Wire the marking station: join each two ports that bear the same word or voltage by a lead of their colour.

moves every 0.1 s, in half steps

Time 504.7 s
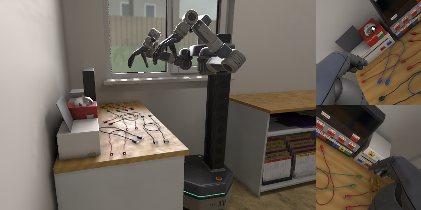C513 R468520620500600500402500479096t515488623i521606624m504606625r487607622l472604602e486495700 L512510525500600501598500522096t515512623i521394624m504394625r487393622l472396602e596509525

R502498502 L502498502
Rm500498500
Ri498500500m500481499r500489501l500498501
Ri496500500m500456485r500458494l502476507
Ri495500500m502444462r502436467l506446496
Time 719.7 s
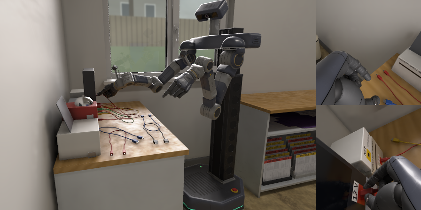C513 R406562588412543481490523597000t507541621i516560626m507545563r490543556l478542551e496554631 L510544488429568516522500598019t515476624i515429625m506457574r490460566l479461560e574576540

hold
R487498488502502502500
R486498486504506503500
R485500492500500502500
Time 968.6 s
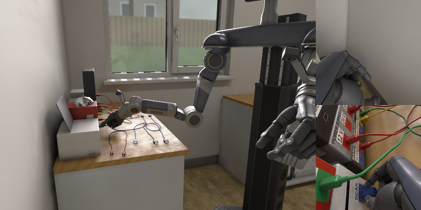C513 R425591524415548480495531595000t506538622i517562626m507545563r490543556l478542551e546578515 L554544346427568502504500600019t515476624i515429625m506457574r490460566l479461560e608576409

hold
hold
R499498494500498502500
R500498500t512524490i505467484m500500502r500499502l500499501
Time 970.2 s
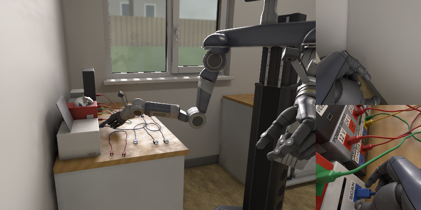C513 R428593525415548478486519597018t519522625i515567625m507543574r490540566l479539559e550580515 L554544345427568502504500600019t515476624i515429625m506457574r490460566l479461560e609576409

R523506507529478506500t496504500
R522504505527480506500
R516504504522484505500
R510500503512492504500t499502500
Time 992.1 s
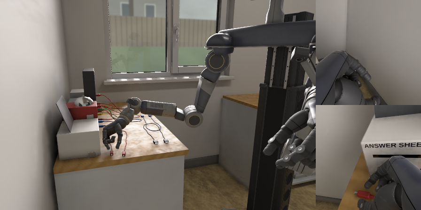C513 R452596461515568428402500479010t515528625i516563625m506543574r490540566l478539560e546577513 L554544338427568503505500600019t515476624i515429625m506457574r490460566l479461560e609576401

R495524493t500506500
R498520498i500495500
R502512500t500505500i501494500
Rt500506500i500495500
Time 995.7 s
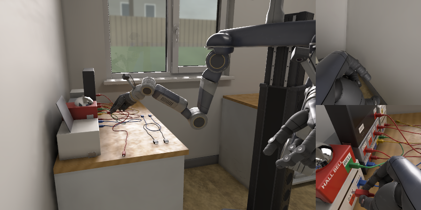C513 R442572512431569480473500596002t515534624i516557626m507545562r490543556l478542551e550579510 L555544338427568503505500600019t515476624i515429625m506457574r490460566l479461560e609576401

R467600520502526500500t502518494i503482492
R475586509500518500500t503520493i504480491e498500500
R480568501500508502500t503522492i504478490e497500504
R488546498
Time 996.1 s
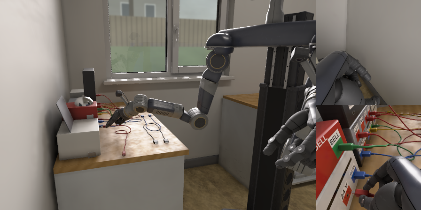C513 R436590514428569488483499599001t515534624i517556625m507545562r490543556l478542551e551579509 L554544338427568503505500600019t515476624i515429625m506457574r490460566l479461560e609576401

R496526499t502516495i503485494
R500510500t501510497i501491497
hold
hold
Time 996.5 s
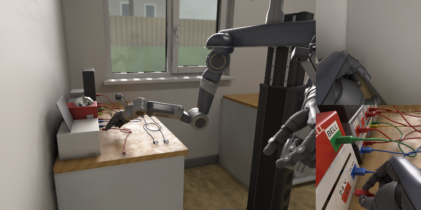C513 R436592514428569488483499599002t515534624i517557626m507545562r490543556l478542551e551580509 L555544338427568503505500600019t515476624i515429625m506457574r490460566l479461560e609576401

R502498500
hold
hold
hold
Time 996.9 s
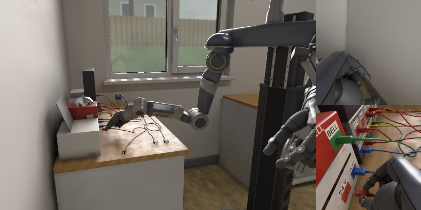C513 R436592514428569488483499599002t515534624i517557626m507545562r490543556l478542551e551580509 L555544338427568503505500600019t515476624i515429625m506457574r490460566l479461560e609576401

hold
R498498498497500504500
R497500495497500508500
R497500495
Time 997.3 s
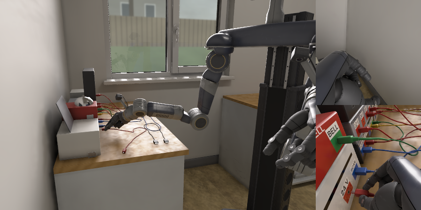C513 R435593513426566487483500599002t515534624i517557626m507545562r490543556l478542551e551580509 L555544338427568503505500600019t515476624i515429625m506457574r490460566l479461560e609576401

R496498497
R494498499500500502500
R492502499
R494500497496502499500
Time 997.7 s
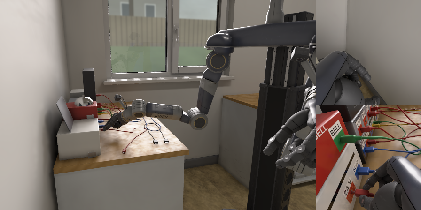C513 R433593513426566487483500599002t515534624i517557626m507545562r490543556l478542551e550579509 L555544338427568503505500600019t515476624i515429625m506457574r490460566l479461560e609576401

R494498497494504499500
R494496497492506499500t502511497i501488496
R493496495490508499500t503513496i502486495
R493498495492508499500t504515495i502484493
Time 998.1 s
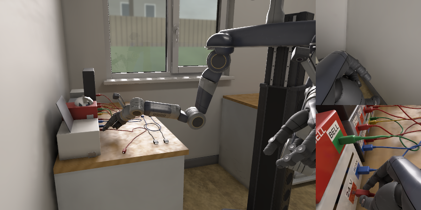C513 R432593512426566487489507599002t514534624i516557626m507545562r490543556l478542551e547578509 L555544338427568503505500600019t515476624i515429625m506457574r490460566l479461560e609576401

R490498497496504499500t504517494i503482492
Rt505520493i504480491
R494498497498500502500t505522492i504478491
hold
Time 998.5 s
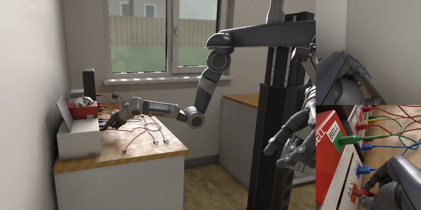C513 R432592512426566487490509599001t514535624i516557625m507545562r490543556l478542551e546578509 L555544338427568503505500600019t515476624i515429625m506457574r490460566l479461560e609576401

hold
R495498495497502510500t506525489i505474487m500500501
R493498491493504519500t508535482i508465479
R488502496487500522500t508536481i508463477
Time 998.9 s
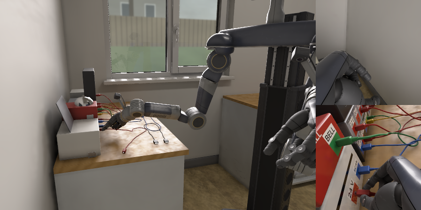C513 R432592512421559487492511599000t514536623i516557625m507545563r490543556l478542551e548579508 L555544338427568503505500600019t515476624i515429625m506457574r490460566l479461560e609576401

R486504500481494522500t506537480
R487498494485498520500i508462477
R486494484492504515500
R484496486493500509500
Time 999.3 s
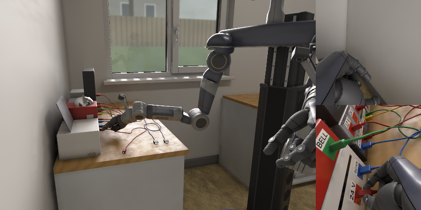C513 R430592512414549483491519598000t509539622i516558626m507545563r489543556l478542551e551580508 L555544338427568503505500600019t515476624i515429625m506457574r490460566l479461560e609576401

R481498493489492505500
R485498492492494501500
R485496488498500502500
hold
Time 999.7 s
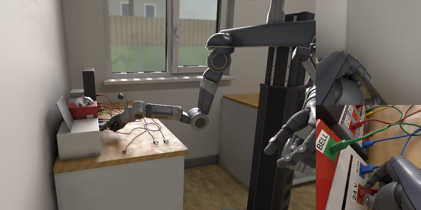C513 R429592511414548481491523597000t507540621i516558626m507545563r489543556l478542551e550579508 L555544338427568503505500600019t515476624i515429625m506457574r490460566l479461560e609576401

hold
hold
R495498495500498500500t512533484
R502498500500500500500t510522491i505471486m500500502r500499502l500499501
R502498500t508500500i501494496m500497504r500498506l501498505
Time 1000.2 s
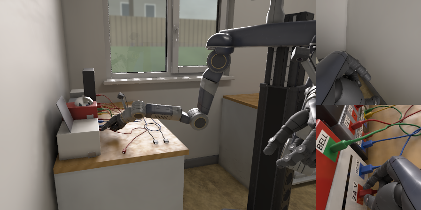C513 R430592512415548481492523597000t508539622i516558626m507545564r489543556l478541551e550580508 L555544338427568503505500600019t515476624i515429625m506457574r490460566l479461560e609576401

R502494498t508484502i499512499m499499509r501496507l500499506
R508486501t507482502i498515499m499500508r500498508l501499507
R519476507t505482502i498515500r500499506l501499504
R540464518500502500500t501492501i499507501m500500502r500500503l501499503
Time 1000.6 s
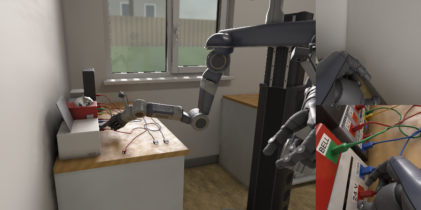C513 R431590512414548481491523597021t515522624i515572625m506544573r490540565l478539558e552580507 L554544338427568503505500600019t515476624i515429625m506457574r490460566l479461560e609576401

R557452528500508498500t500499500i500501500m500500502
R572448548503520496500i500498500
R580446567505530495500
R580448577505536493500
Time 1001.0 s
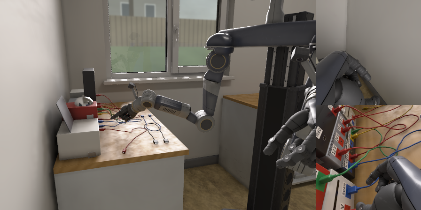C513 R446579522414550493505522598022t515521624i515573625m506543574r490540566l479539560e559582506 L555544338427568503505500600019t515476624i515429625m506457574r490460566l479461560e609576401

R576452581505540493500e499500506
R557470584505546491500e478494515
R536486590504552488500
R524494590504554486500
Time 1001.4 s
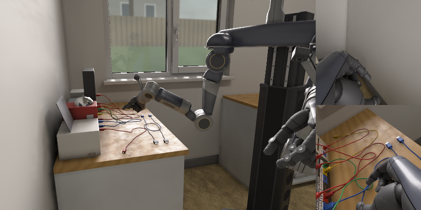C513 R459572542420556523538517591022t515521624i515573625m506543574r490540566l479539560e555580508 L555544338427568503505500600019t515476624i515429625m506457574r490460566l479461560e609576401

R520496588504554486500
R520496588502554486500
R520498588502554486500
R522506588502552488500
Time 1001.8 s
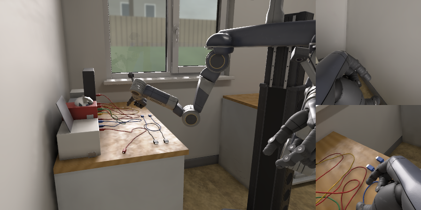C513 R464572562442563552572509569022t515521624i515573625m506543574r490540566l479539560e541575513 L554544338427568503505500600019t515476624i515429625m506457574r490460566l479461560e609576401

R526518588502552488500
R532540589500552488500
R537558586497546490500
R529564569497534492500
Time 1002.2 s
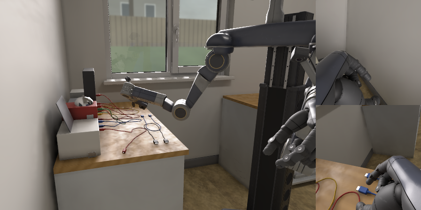C513 R471581582471567569593502537022t515521624i515573625m506543574r490540566l479539560e531569518 L554544338427568503505500600019t515476624i515429625m506457574r490460566l479461560e609576401

R518558545497522495500
R511544524498510498500
R505528511
R502512502500500500500
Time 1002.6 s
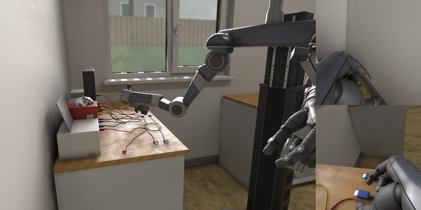C513 R473591589480568571596500527022t515521624i515573625m506543574r490540566l479539560e529567520 L554544338427568503505500600019t515476624i515429625m506457574r490460566l479461560e609576401

R502502500
hold
hold
R508506503t500504500i500496500
R513516506e513508506
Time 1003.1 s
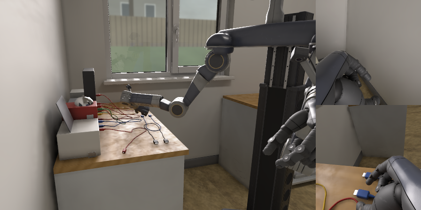C513 R474593590480568570596500527020t515523624i515571625m506543574r490540566l479539560e529567520 L554544338427568503505500600019t515476624i515429625m506457574r490460566l479461560e609576401

R513522508t500504500i500496500
R511524508t500504500i500496500
R508524503500498500500i500496500
R506520501t500504500i500496500
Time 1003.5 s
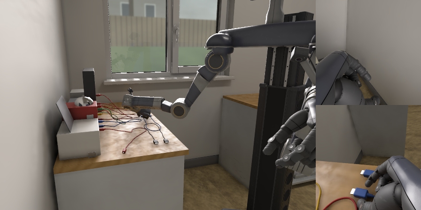C513 R476598591480568570596500528013t516527624i515567625m506543574r490540566l479539560e531568520 L554544338427568503505500600019t515476624i515429625m506457574r490460566l479461560e609576401

R504512501t499504500i500496500
Rt499504500i500496500
Rt499504500i500496500
Rt499504500i500495500
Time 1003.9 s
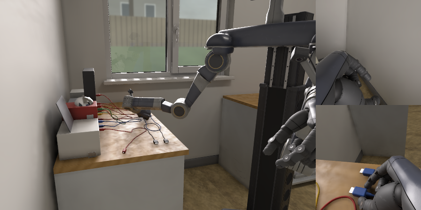C513 R476599591480568570596500528007t516531625i515562625m506544574r490540566l479539560e531569520 L554544338427568503505500600019t515476624i515429625m506457574r490460566l479461560e609576401

Rt499504500i500495500
Rt500505498i501495498
Rt501517494i503484494m500500497r500501498l500500498
R502498500t502528488i505474488r500500497l501500497
